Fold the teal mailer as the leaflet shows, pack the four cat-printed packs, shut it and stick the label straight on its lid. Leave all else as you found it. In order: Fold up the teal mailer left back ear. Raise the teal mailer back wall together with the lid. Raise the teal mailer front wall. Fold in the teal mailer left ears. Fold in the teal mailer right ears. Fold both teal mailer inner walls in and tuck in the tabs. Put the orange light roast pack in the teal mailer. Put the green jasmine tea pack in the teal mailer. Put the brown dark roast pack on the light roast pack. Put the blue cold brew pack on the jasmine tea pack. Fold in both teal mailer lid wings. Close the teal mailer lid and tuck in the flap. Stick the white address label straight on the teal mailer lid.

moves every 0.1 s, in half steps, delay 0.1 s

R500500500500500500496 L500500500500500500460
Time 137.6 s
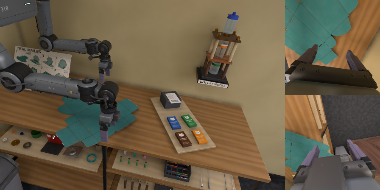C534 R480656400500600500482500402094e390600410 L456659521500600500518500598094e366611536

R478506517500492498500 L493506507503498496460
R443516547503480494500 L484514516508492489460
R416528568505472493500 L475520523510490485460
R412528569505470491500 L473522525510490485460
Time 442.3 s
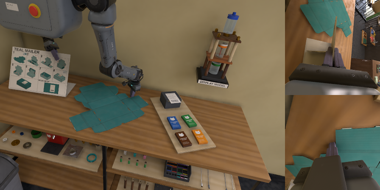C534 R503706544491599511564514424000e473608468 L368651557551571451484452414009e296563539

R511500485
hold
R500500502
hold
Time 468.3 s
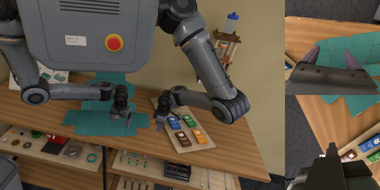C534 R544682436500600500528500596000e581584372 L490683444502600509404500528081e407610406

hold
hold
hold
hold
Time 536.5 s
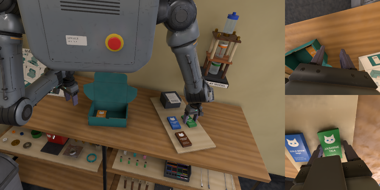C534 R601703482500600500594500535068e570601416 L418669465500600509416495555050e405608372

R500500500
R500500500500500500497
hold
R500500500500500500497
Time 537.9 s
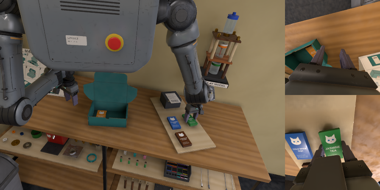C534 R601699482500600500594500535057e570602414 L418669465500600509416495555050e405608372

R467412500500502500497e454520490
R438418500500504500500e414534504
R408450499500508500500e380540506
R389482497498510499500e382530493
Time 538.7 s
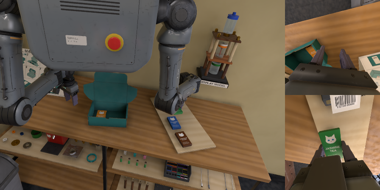C534 R569678481500600500596500526056e539611406 L418669465500600509416495555050e405608372

R382504498500508500500
R382504498499510502500
R382504498499510502500
R381504500502510501500
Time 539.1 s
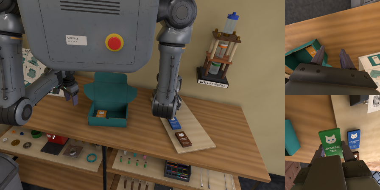C534 R543679480501600500598500519056e535610398 L418669465500600509416495555050e405608372

R384504499502508501500
R384504497499508502500
R381502500499510502500
R381502500502510501500
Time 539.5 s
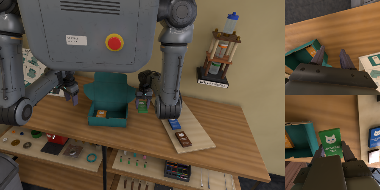C534 R516680479500600500599500512056e538610397 L418669465500600509416495555050e405608372

R384504499502508501500
R386504498499508502500
R403502499499508502500
R429500500
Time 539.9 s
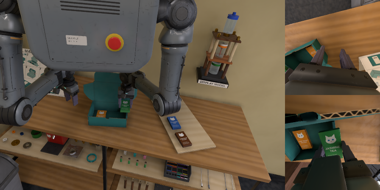C534 R490681479500600500600500505056e537611405 L418669465500600509416495555050e405608372

R465500499500502500500
hold
hold
hold
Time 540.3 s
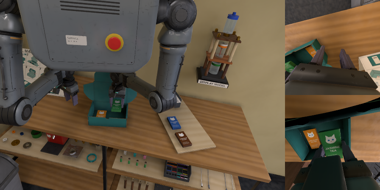C534 R481681479500600500600500502056e535611409 L418669465500600509416495555050e405608372

R500536500
R498572499e517498534
R502582501
R501578503
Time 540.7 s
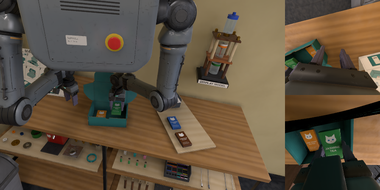C534 R481689478500600500600500503056e536611413 L418669465500600509416495555050e405608372

R500562500
R500540500
R500524500
R500516500502500501511
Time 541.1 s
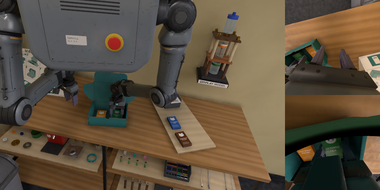C534 R481703479500600500600500503056e536610419 L418669465500600509416495555050e405608372

R500508500
R501502498500500500500
hold
hold
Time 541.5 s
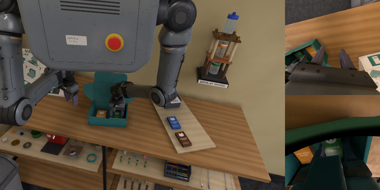C534 R481705479500600500600500503065e536610420 L418669465500600509416495555050e405608372

hold
R500498500
R500484500
R502466501
R502444501
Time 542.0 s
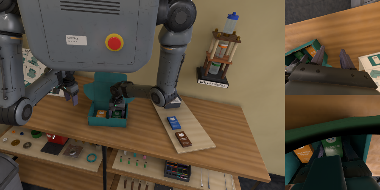C534 R481703479500600500600500503067e536610419 L418669465500600509416495555050e405608372

R503424499500500500510
R514404493
R533398487498498499500
R573430472498494499500
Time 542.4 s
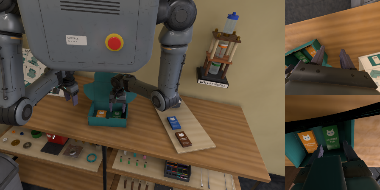C534 R482687478500600501600500503067e537611411 L418669465500600509416495555050e405608372

R604470460500490500500
R621494453500488500500
R621502453500490500500
R619506454499490497500
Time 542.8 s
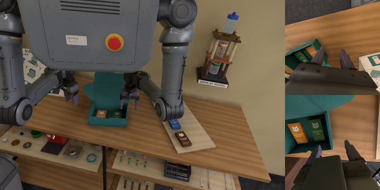C534 R503677471499600500600501509077e540609392 L418669465500600509416495555050e405608372

R618506456499490497500
R620504456500490500500e492484452
R619504454500490500500e486488463
R620504455501490498500e484490473
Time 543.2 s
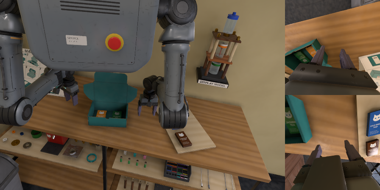C534 R529678461499600500599501517077e540605378 L418669465500600509416495555050e405608372

R619506454499490497500e489496486
R618508456498490499500e511496494
R619512458500490500500e540492494
R617526457500492500500e563484488
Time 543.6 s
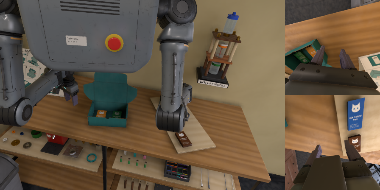C534 R555680451500600500597500525077e538603374 L418669465500600509416495555050e405608372

R608538458498492499500e569480484
R586536467501492498500e559480488
R560528480501494498500
R530516488
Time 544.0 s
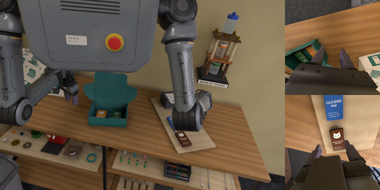C534 R579686442500600500595500531077e552599372 L418669465500600509416495555050e405608372

hold
hold
hold
R505522498
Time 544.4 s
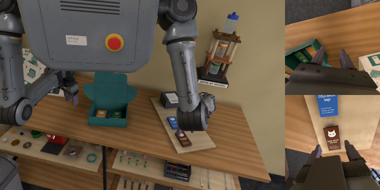C534 R583688441500600500595500532077e555598371 L418669465500600509416495555050e405608372

R509546495500502500497
R507554494
R502552496
R500538500
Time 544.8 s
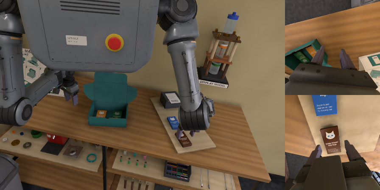C534 R584697440500600500595500532077e557598373 L418669465500600509416495555050e405608372

R502524501500500500497
hold
R500502500500500500497
hold
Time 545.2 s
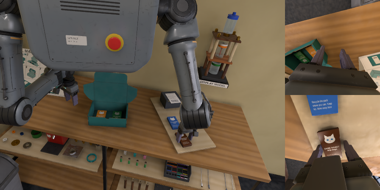C534 R584703440500600500595500532071e558599374 L418669465500600509416495555050e405608372

R498500499500500500497
hold
R500500500500500500497
hold
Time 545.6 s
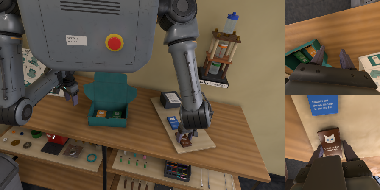C534 R584703440500600500595500532065e558599374 L418669465500600509416495555050e405608372

R500500500500500500497
hold
R500500500500500500497
hold
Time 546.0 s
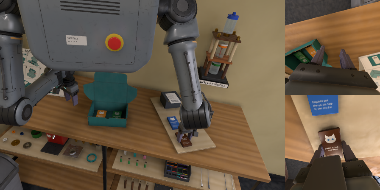C534 R584703440500600500595500532058e558599374 L418669465500600509416495555050e405608372

R500500500500500500497
hold
R500498500500500500497
R500482500500500500497
R500462500500500500497
R500440500500500500497
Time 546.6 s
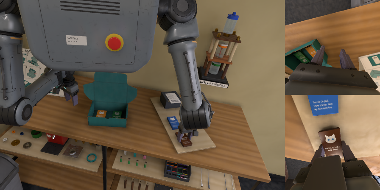C534 R584701440500600500595500532057e558599374 L418669465500600509416495555050e405608372

R492420503
R464410512500502500497
R431418521500504500500e440522510
R400450531500506500500
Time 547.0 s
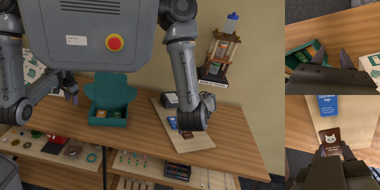C534 R581684441500600500595500531057e553599371 L418669465500600509416495555050e405608372

R380482539500508500500
R371498539499510502500
R373504540499510502500
R373504540500508500500
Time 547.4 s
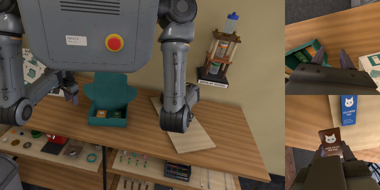C534 R556678448500600500597500525056e539602372 L418669465500600509416495555050e405608372

R374504538500508500500
R374504538502508501500
R373504540502508501500
R375504537499508502500
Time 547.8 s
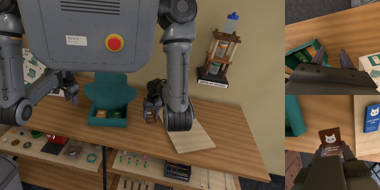C534 R528679457501600500598499519056e545603375 L418669465500600509416495555050e405608372

R374504538499508502500
R374502538502508501500
R374502538502508501500
R374502538499508502500
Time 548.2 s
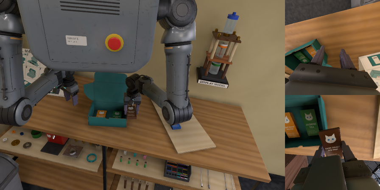C534 R500680465501600500599499512056e546608391 L418669465500600509416495555050e405608372

R371502539499508502500
R372502538501508503500
R379502536502506501500
R404502530500506500500
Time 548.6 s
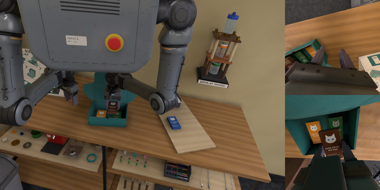C534 R472681473500600500600500506056e534611410 L418669465500600509416495555050e405608372

R433500522
R467500509
R490500502
hold
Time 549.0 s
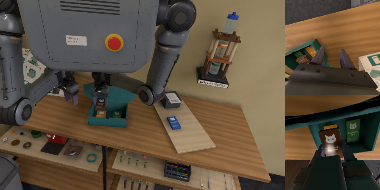C534 R456681478501600500600499503056e523610420 L418669465500600509416495555050e405608372

hold
R500528500
R500556500
R501564498e499496526
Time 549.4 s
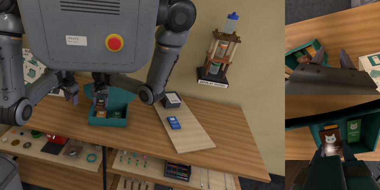C534 R456683478500600500600500503056e523610421 L418669465500600509416495555050e405608372

R500560500
R502552501
R500540500
R500526500
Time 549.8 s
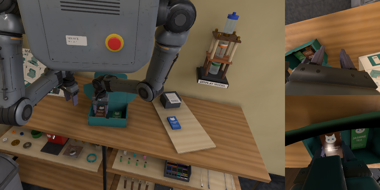C534 R456697478500600500600500503056e522609426 L418669465500600509416495555050e405608372

R500514500500500500511
R498506499
hold
R500500500
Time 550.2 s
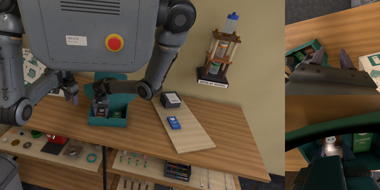C534 R456701478500600500600500503056e520608427 L418669465500600509416495555050e405608372

hold
hold
R500498500
R500484500
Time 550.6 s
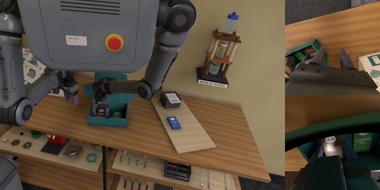C534 R456701478500600500600500503067e520608427 L418669465500600509416495555050e405608372

R500466500
R500444500
R504424500500500500510
R527416499
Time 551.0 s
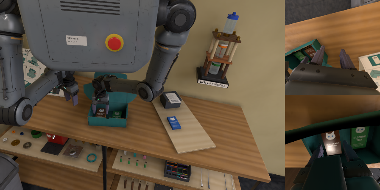C534 R456693478500600500600500503067e522609425 L418669465500600509416495555050e405608372

R556420498500498500500
R590450496500496500500
R613482495500494500500
R622500495498494499500
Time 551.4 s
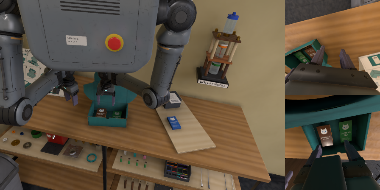C534 R467677478499600500600500504077e529611414 L418669465500600509416495555050e405608372

R619504496498494499500
R617504495501494498500
R619504496501494498500
R619504496500494500500
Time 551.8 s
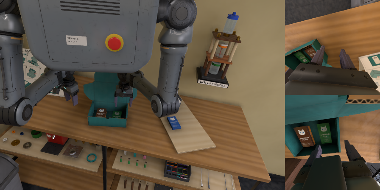C534 R494677477500600500600500509077e537610400 L418669465500600509416495555050e405608372

R616504497500494500500
R617504495501494498500
R617504495501494498500
R617504495498494499500e487500500
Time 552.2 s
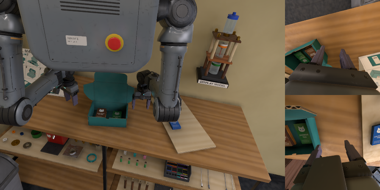C534 R520678476499600500599500514077e536609391 L418669465500600509416495555050e405608372

R617506495498494499500e490502513
R618508498501494498500e500504518
R617514495501494498500e513506524
R614524496500494500500e537502524
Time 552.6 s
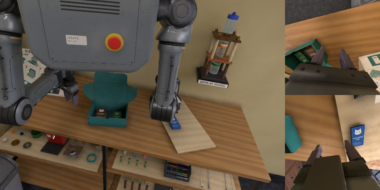C534 R546680475500600500598500519077e534609393 L418669465500600509416495555050e405608372

R607534497500496500500e561498522
R588534497501496498500e562494513
R563528496
R531516499
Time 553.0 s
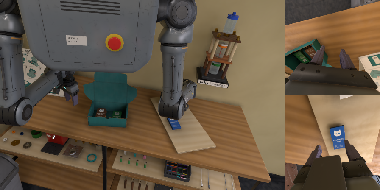C534 R569686475500600500597500523077e544609398 L418669465500600509416495555050e405608372

hold
hold
hold
R503524499
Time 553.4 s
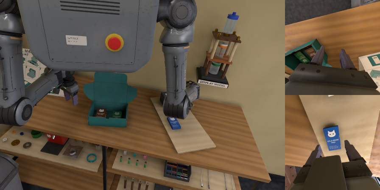C534 R573688475500600501597500523077e547609398 L418669465500600509416495555050e405608372

R507546499500500500497
R507554499
R503552499500500500500
R500538500
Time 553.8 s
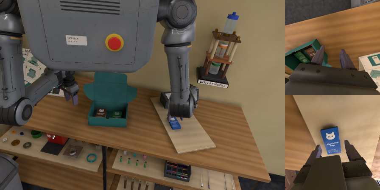C534 R574697474500600500597500523077e553607399 L418669465500600509416495555050e405608372

R500522500500500500497
R500510500
R500504500500500500497
hold
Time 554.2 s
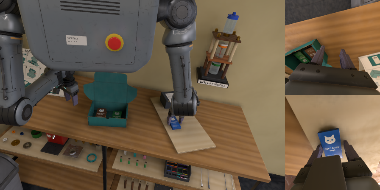C534 R574703474500600500597500523071e555607400 L418669465500600509416495555050e405608372

R500500500500500500497
hold
R500498500500500500497
hold
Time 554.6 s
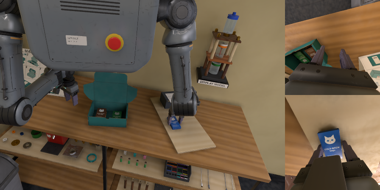C534 R574703474500600500597500523065e555607400 L418669465500600509416495555050e405608372

R500500500500500500497
hold
R500500500500500500497
hold
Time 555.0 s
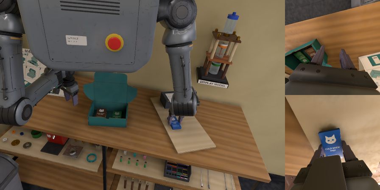C534 R574703474500600500597500523059e555607400 L418669465500600509416495555050e405608372

R500500500500500500497
hold
R500498500500500500497
R500482500500500500497
R499462502500500500497
R497440501500500500497
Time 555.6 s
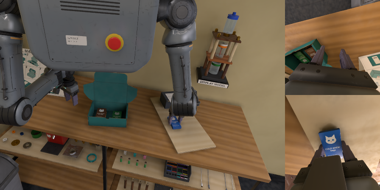C534 R574701474500600500597500523057e555607400 L418669465500600509416495555050e405608372

R491420500
R466414502500502500497
R438420504500504500500
R410450504500506500500
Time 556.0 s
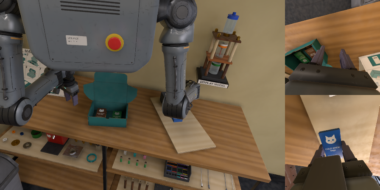C534 R571685475500600500597500523056e544609398 L418669465500600509416495555050e405608372

R391482507498506499500
R383498505497508501500
R382502507499508502500
R381506509502508501500
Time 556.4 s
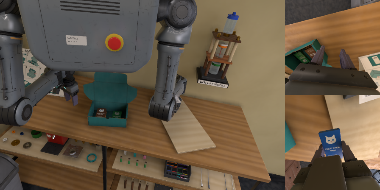C534 R549678475500600500598500518056e533610395 L418669465500600509416495555050e405608372

R382506507500508500500
R383504505499508502500
R381504509501506503500
R381506509502506501500
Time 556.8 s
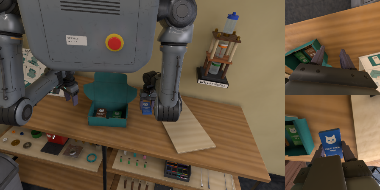C534 R523679477500600500599500511056e537609393 L418669465500600509416495555050e405608372

R385506506500508500500
R384504508500508500500
R384502508499506502500
R407502505499506502500
